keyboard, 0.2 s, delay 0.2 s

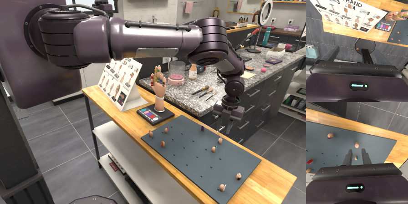R 311 504 628, -1 100 -1, 84 0 -54, 29. L -243 159 983, 0 100 0, 71 0 -71, 110. Base. Camera 1437, 0 51 86, 100 -1 0

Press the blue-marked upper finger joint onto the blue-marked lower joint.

R> f1
